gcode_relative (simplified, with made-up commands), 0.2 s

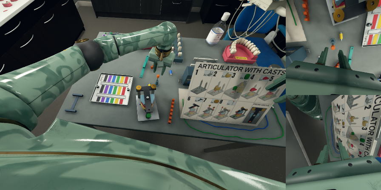R 368 -312 306, 0 0 -100, 96 27 0, 32. L 528 43 122, -1 2 -100, 17 99 1, 33. Base. Head 15 60. Camera 102 17 592, 48 13 -87, 26 -97 0

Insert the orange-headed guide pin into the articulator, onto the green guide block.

T2 G91 G1 X-0.5 Y-0.6 Z-7.5
